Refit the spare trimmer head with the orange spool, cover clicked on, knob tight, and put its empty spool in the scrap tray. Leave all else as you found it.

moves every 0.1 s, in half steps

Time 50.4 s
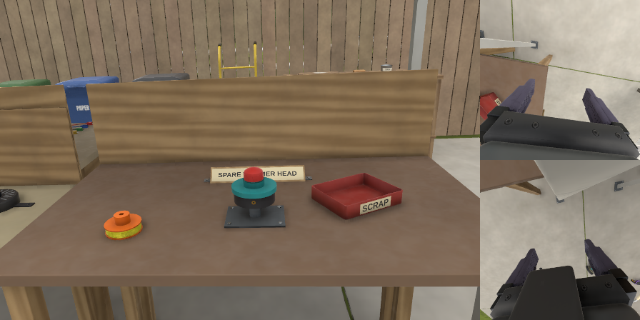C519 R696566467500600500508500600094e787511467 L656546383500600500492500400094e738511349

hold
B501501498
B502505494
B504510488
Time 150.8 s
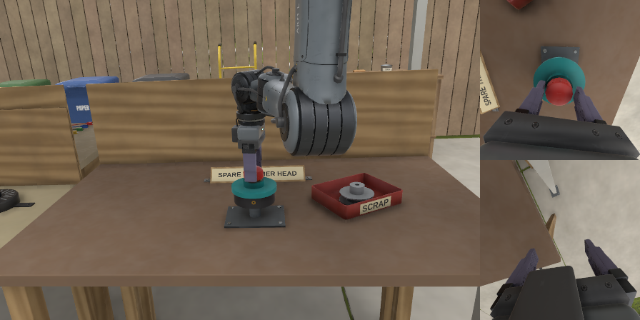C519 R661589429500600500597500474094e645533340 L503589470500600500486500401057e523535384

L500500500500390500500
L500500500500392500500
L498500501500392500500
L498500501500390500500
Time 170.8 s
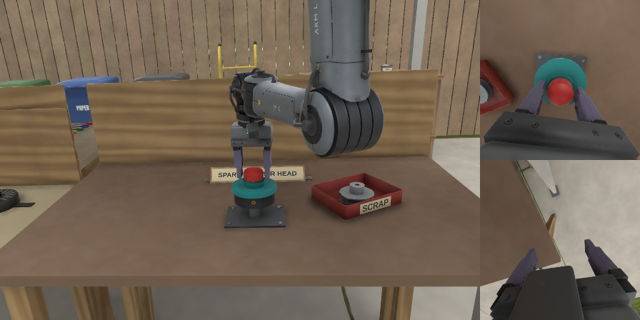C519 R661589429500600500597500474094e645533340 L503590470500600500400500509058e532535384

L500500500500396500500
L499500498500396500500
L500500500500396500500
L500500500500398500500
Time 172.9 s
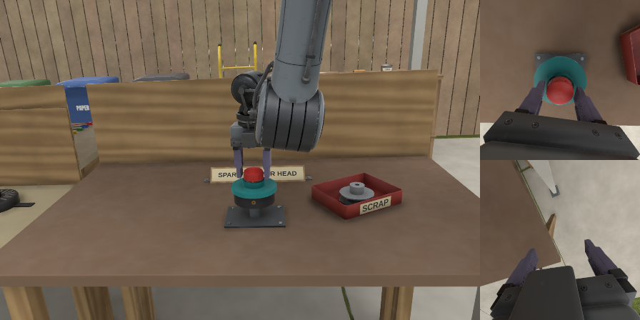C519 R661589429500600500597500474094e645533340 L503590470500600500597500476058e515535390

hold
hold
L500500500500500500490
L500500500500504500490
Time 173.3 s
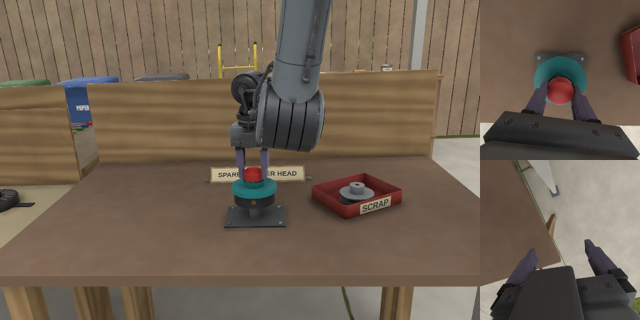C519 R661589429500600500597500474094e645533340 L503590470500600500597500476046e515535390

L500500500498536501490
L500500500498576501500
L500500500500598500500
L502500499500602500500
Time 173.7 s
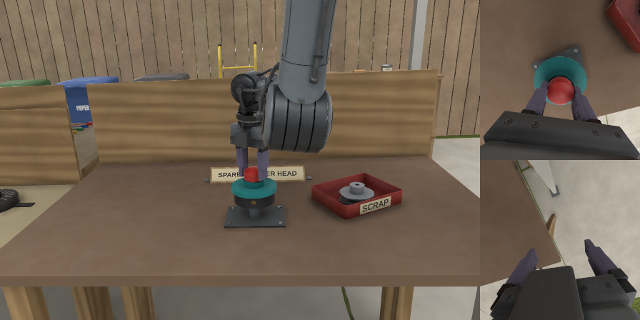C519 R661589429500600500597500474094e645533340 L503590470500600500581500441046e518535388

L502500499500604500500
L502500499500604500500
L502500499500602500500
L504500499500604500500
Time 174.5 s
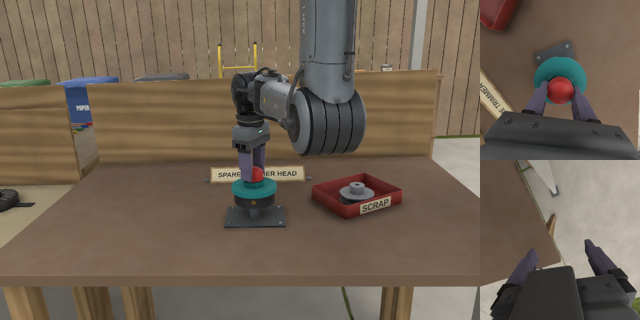C519 R661589429500600500597500474094e645533340 L503590470500600500434500425046e527535383

L502500495498604501500
L502500495498604501500
L502500495498604501500
L501500496498604501500
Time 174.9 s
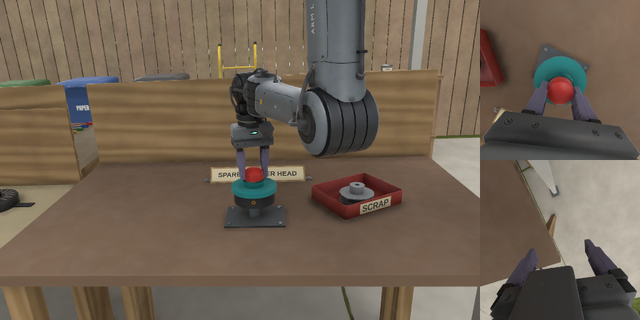C519 R661589429500600500597500474094e645533340 L503590471500600501400500494046e531535384

L500500494498602501500
L500500494498602501500
L500500494498604501500
L498500494499604503500
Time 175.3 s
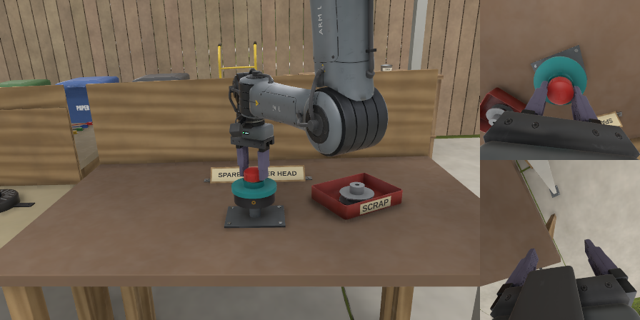C519 R661589429500600500597500474094e645533340 L504590470501600500425500566046e534535386

L499500496501604502500
L499500496501602502500
L499500496501602502500
L497500497500602500500
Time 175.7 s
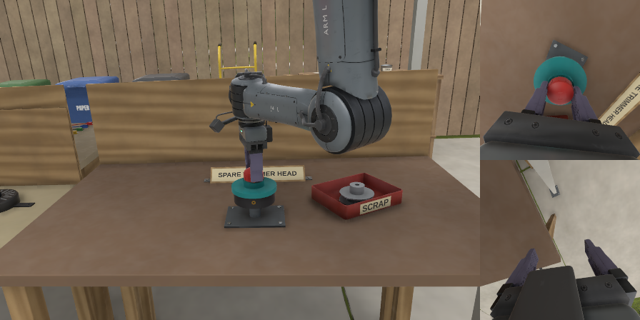C519 R661589429500600500597500474094e645533340 L504590470500600500493500600046e537535389

L497500497500604500500
L497500499500602500500
L497500499500586500500
L497500499500566500500
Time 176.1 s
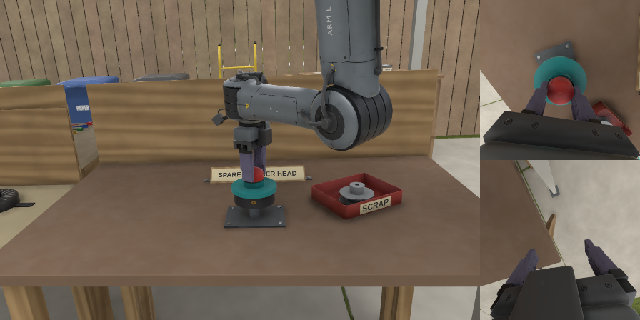C519 R661589429500600500597500474094e645533340 L503590470500600499561500579046e539535393

L498500501502556499500
L500500500500556500500
L500500500500556500500
L500500500500556500500
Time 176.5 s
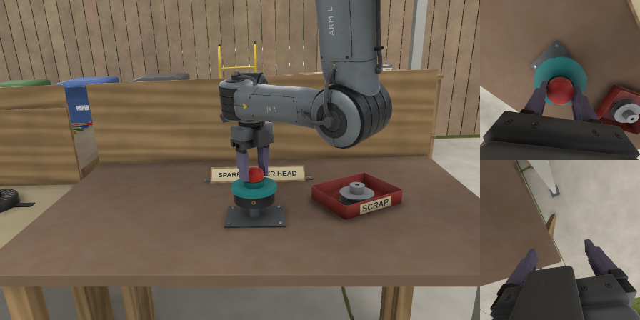C519 R661589429500600500597500474094e645533340 L503590470500600500584500554048e540535396

L500500500500546500500
L500500500500530500500
L500500500500522500500
L500500500500520500500
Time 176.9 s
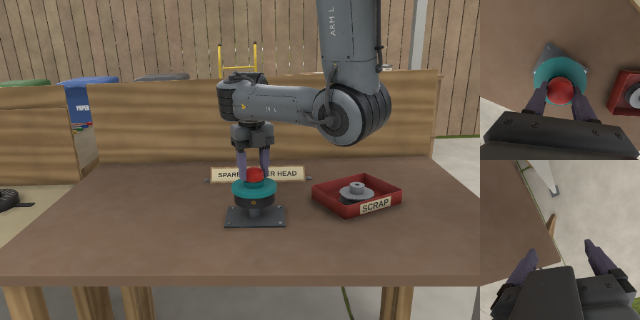C519 R661589429500600500597500474094e645533340 L503590470500600500596500528046e540535398

L500500500500520500500
L500500500500522500500
L500500500500518500500
hold
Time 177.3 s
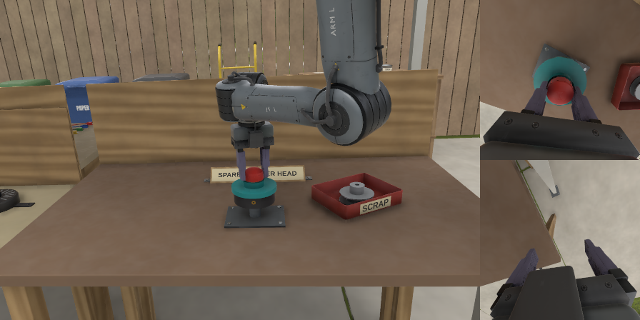C519 R661589429500600500597500474094e645533340 L503590470500600500598500518047e540535399

hold
L501500502500506500521
hold
hold
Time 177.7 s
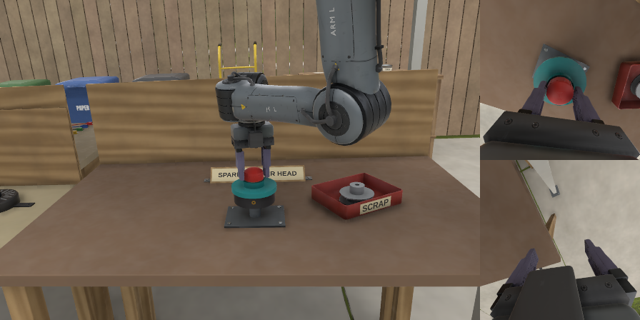C519 R661589429500600500597500474094e645533340 L503590470500600500599500516059e541535399

L500500500
hold
hold
Le498502488
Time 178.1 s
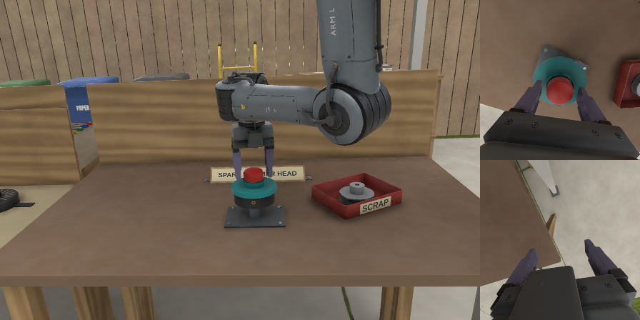C519 R661589429500600500597500474094e645533340 L503590470500600500599500515068e541535399

Le494502477
Le490502472
Le489502470
Le489502470
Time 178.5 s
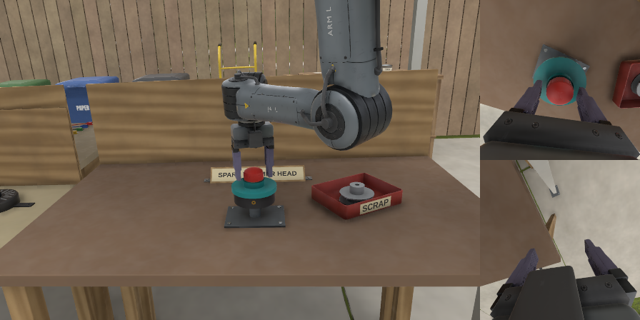C519 R661589429500600500597500474094e645533340 L503590470500600500599500515068e539535394

Le491500474
Le489500476
Le489500476
L500500500500498500500
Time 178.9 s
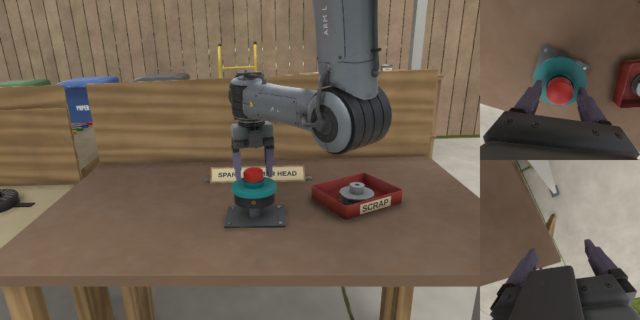C519 R661589429500600500597500474094e645533340 L503590470500600500599500515068e536535389

L500494500500486500500
L501484502500472500500
L500474500500464500500
L500468500500462500500
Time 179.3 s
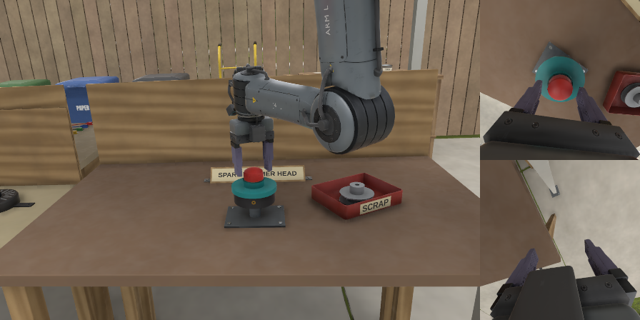C519 R661589429500600500597500474094e645533340 L503586470500600500593500536068e537535388

L500464500500464500500
L502460499500464500500
L502460493500464500500
L504464486500464500500e498500482
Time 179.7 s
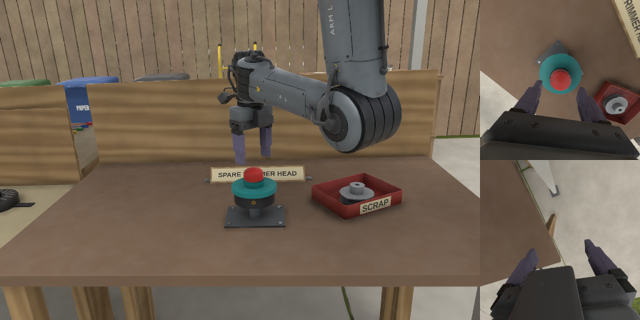C519 R661589429500600500597500474094e645533340 L504577469500600500580500560068e540535388

L508470474500464500500
L511472464498464501500
L513478464498464501500e493494456
L513482464500464500500e484494448
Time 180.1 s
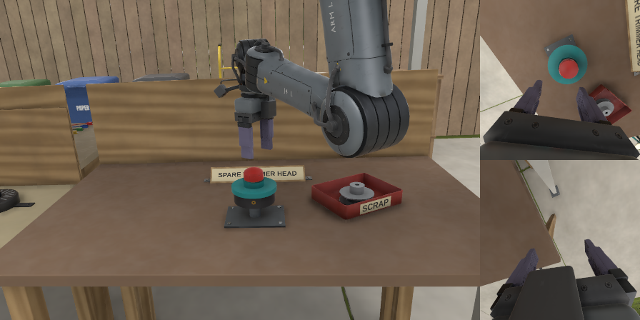C519 R662589429500600500597500474094e645533340 L506572462500600500560500580068e539534380

L511488464500464500500e483492451
L511492471500464500500e488492462
L509494478500464500500
L506496481500466500500
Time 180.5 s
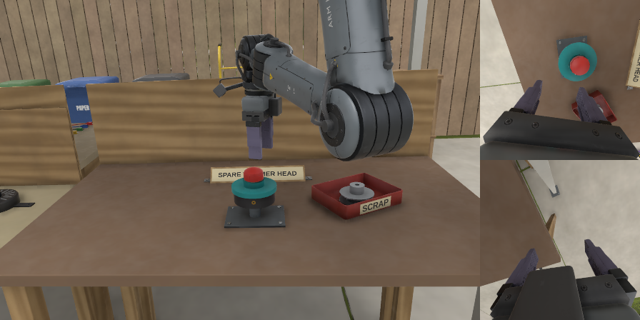C519 R661589429500600500597500474094e645533340 L508570455500600500536500593068e536532372

L505498483500478500500
L504498488e493498486
L502498493e490498491
hold
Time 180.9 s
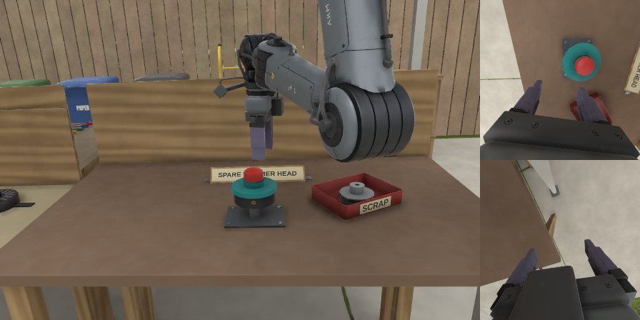C519 R661589429500600500597500474094e645533340 L509569453500600500529500596068e535532368

hold
hold
hold
hold
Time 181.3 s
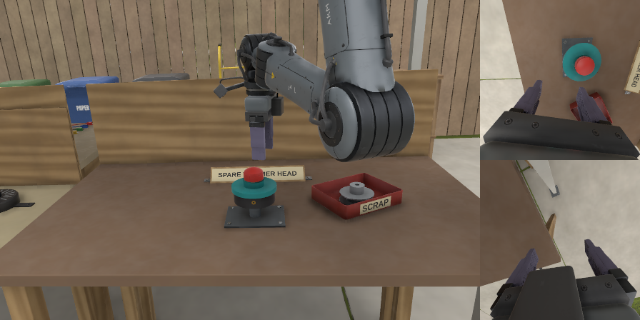C519 R661589429500600500597500474094e645533340 L509569453500600500530500595068e535531368

hold
hold
hold
